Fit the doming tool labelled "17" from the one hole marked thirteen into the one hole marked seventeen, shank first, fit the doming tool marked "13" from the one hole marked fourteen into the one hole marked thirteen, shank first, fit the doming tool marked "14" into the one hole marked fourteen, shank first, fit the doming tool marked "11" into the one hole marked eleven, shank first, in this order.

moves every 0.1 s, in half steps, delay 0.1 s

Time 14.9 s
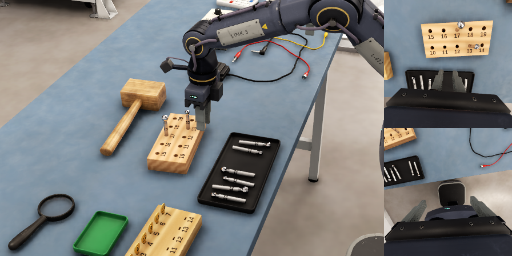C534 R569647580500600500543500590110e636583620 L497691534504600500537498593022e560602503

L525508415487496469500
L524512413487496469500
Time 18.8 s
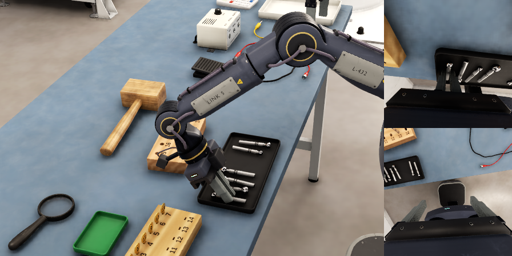C534 R569647580500600500543500590110e636583620 L510714497552584484530500595009e546623514

L503486501e502502523
L501472504501500502500
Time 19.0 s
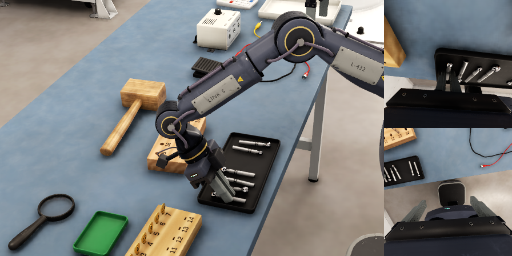C534 R569647580500600500543500590110e636583620 L510714497552584484530500595009e546624518

L498454513504500516500
L496442529508500529500
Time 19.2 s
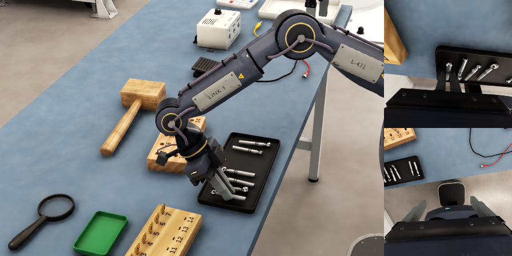C534 R569647580500600500543500590110e636583620 L510710498551585484530500595009e549619519

L491444546511498536500
L486454556511498536500
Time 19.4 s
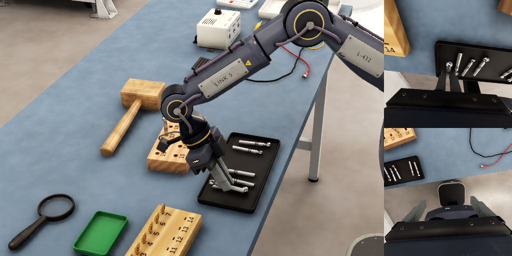C534 R569647580500600500543500590110e636583620 L509704502540591487530500595009e555609519

L482460562511498536500
L483464564511500536500
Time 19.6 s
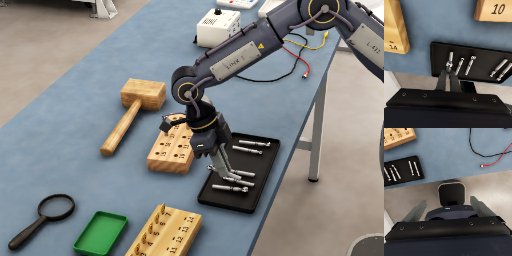C534 R569647580500600500543500590110e636583620 L508700507530595490530500595009e558606519

L483468566511500536500
L482472568511498536500
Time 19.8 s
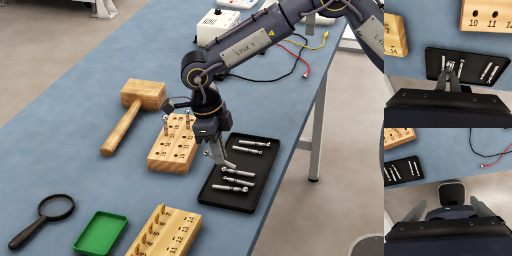C534 R569647580500600500543500590110e636583620 L505696515513599495529501596009e567597520

L482476568511498536500
L482478568511498536500
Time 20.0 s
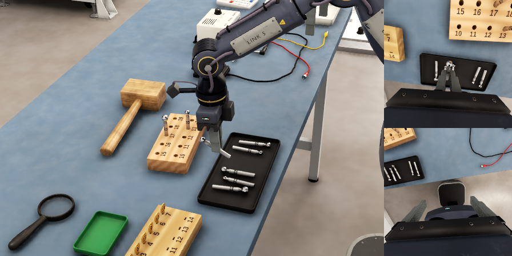C534 R569647580500600500543500590110e636583620 L502693523499600499528501596009e571593520

L483478570511500536500
L482480573511500536500
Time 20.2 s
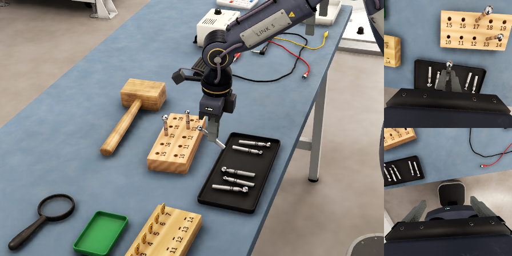C534 R569647580500600500543500590110e636583620 L500691530485599503528501596009e576590521

L481484571511498536500
L481486571512498538500
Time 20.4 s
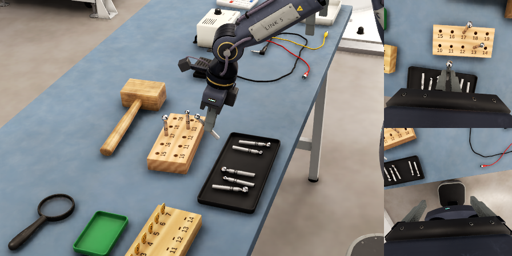C534 R569647580500600500543500590110e636583620 L498690536475597506528501596009e577589522

L483488570512500538500
L483492570509500537500
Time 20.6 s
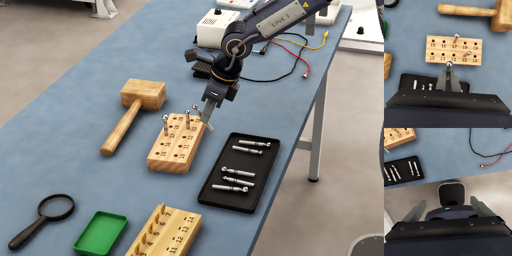C534 R569647580500600500543500590110e636583620 L495688546458590511527501596009e581588526

L481498571509498537500
L481502571511498536500
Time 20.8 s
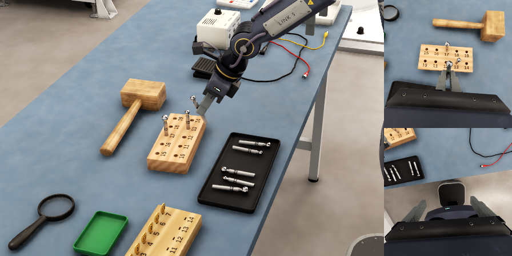C534 R569647580500600500543500590110e636583620 L493688554446583514527501596009e583588532

L483510570512500538500
L484518561511500536500
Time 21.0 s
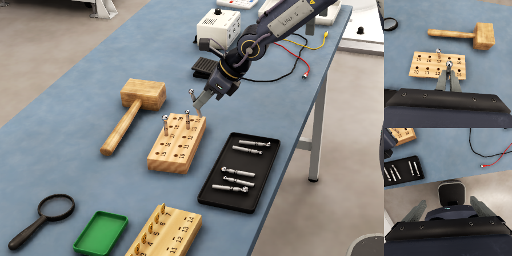C534 R569647581500600500543500590110e636583620 L491688560438577516526501597009e583589535

L487528545509498531500
L493532528507498525500e482538549
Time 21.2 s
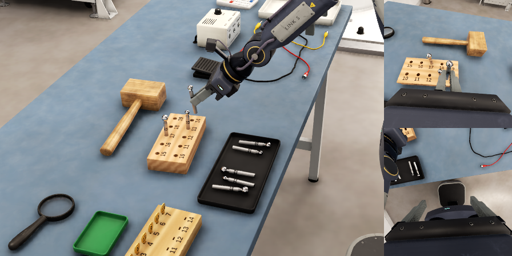C534 R569647581500600500543500590110e636583620 L489691568426564519525500597009e583596547

L500522511e482524521
L502510499e489510506
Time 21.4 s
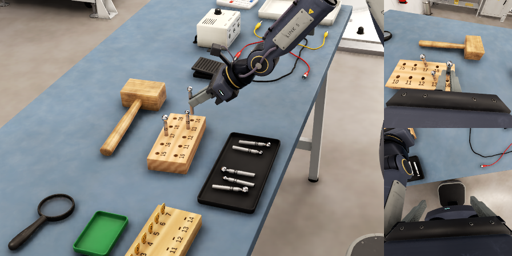C534 R569647581500600500543500590110e636583620 L488695570421558520525500597009e581598550

Le496504501
hold
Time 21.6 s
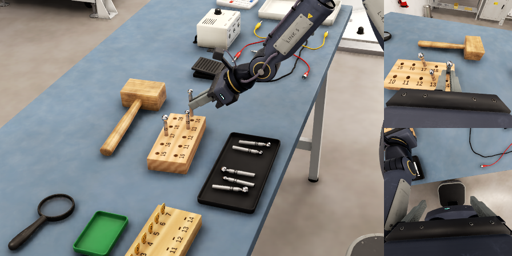C534 R569647580500600500543500590110e636583620 L488696570421558520525500597009e580598550

L502498499501500502500
hold
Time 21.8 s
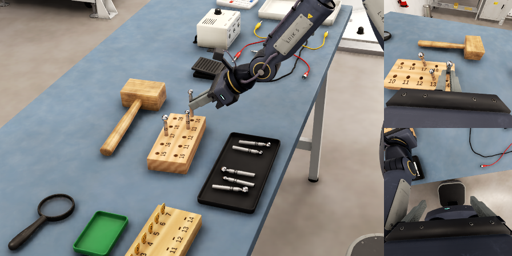C534 R569647581500600500543500590110e636583620 L488696570421558520525500597009e580598550

hold
hold
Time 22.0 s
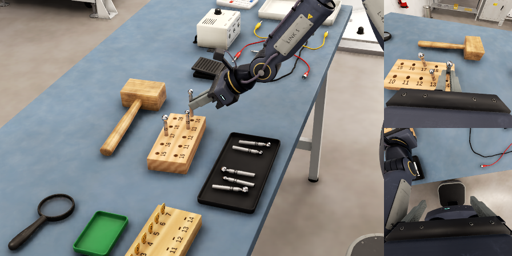C534 R569647581500600500543500590110e636583620 L488696570420557520525500597009e580599550

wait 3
L501504497
L501512497
L501512497
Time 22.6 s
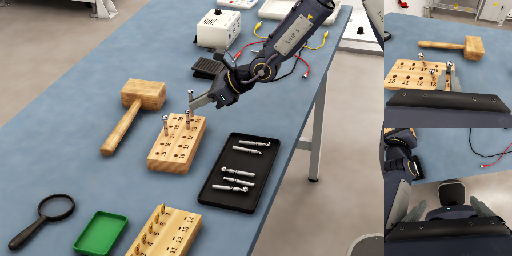C534 R569647581500600500543500590110e636583620 L488697570420557520525500597009e579599551

L500510500
L502508499e486504490
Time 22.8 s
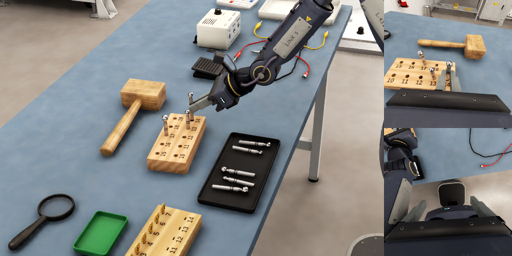C534 R569647581500600500543500590110e636583620 L488698570420557520525500597009e579600551

L502508499
hold
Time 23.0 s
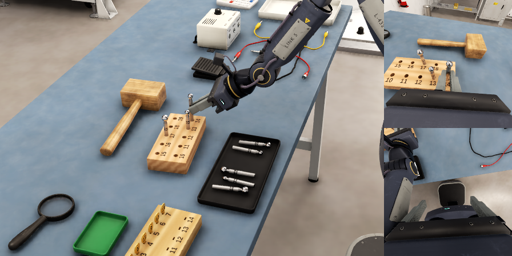C534 R569647581500600500543500590110e636583620 L488699570420557520525500597009e578600550

L502504499499500498500
hold
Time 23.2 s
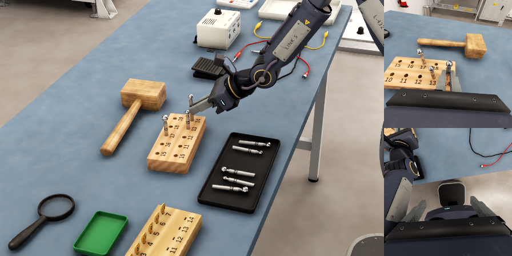C534 R569647581500600500543500590110e636583620 L488700570420557520525500597009e577600549

hold
L502508499
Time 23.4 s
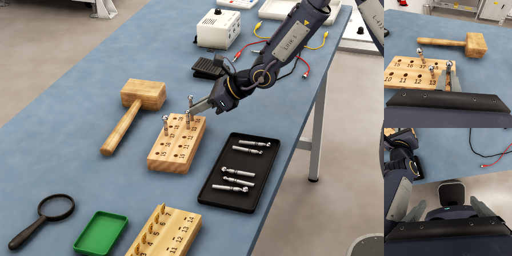C534 R569647581500600500543500590110e636583620 L488700570421558520525500597009e577600549

L502518499
L502520499
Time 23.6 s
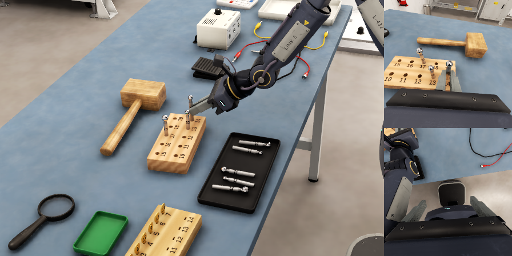C534 R569647581500600500543500590110e636583620 L488701570421558520525500597009e577601550

L502516499500500500513e483510495
L502510499e485506493
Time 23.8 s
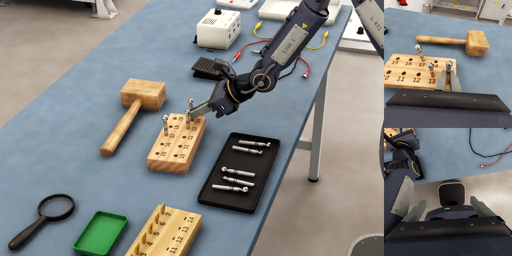C534 R569647581500600500543500590110e636583620 L488704570421558520525500597009e574603550

L502502499e493504498
L502500499e498504501
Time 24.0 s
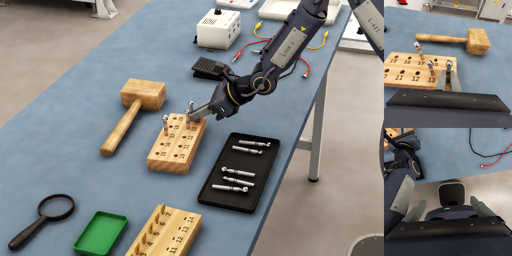C534 R569647580500600500543500590110e636583620 L488705570421558520525500597009e573603550

Le498502501
hold
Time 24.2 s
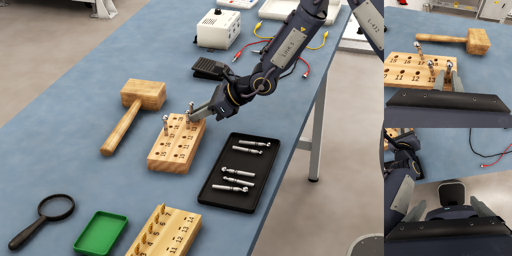C534 R569647581500600500543500590110e636583620 L488705570421558520525500597022e573603549

hold
hold
